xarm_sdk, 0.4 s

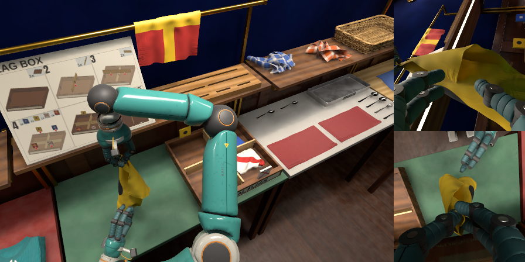R 416 -125 1183, 0 1 -100, 18 98 1, 0, tips 0 -5 146, 12 2 147, -12 7 147. L 363 -90 980, 63 -67 40, 29 -27 -92, 36, tips 0 28 146, 12 -25 146, -12 -26 147. Base. Camera -103 -87 1795, 61 -35 -71, -49 -87 2
right.set_servo_cartesian([415.8, -125.0, 1183.0, 179.3, -0.1, 169.5])
right.set_gripper_position(0)
right.move_thumb(0.0, -5.0, 146.4)
right.move_index(11.5, 2.3, 147.0)
right.move_middle(-11.5, 6.6, 147.3)
left.set_servo_cartesian([363.4, -89.8, 980.0, -66.6, 1.2, -136.4])
left.set_gripper_position(245)
left.move_thumb(0.0, 27.5, 145.7)
left.move_index(11.5, -25.5, 146.3)
left.move_middle(-11.5, -26.4, 147.1)
base.move(0.0, 0.0, 0.0)

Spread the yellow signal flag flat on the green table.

right.set_servo_cartesian([416.0, -125.1, 1183.2, 179.3, -0.1, 169.5])
right.move_thumb(0.0, 6.6, 141.0)
right.move_index(11.5, -6.0, 143.2)
right.move_middle(-11.5, -1.7, 143.9)
left.set_servo_cartesian([376.6, -102.8, 993.7, -66.6, 1.2, -136.4])
left.set_gripper_position(242)
left.move_thumb(0.0, 27.4, 145.0)
left.move_index(11.5, -25.5, 146.4)
left.move_middle(-11.5, -26.3, 147.1)
base.move(0.0, -0.1, 0.0)
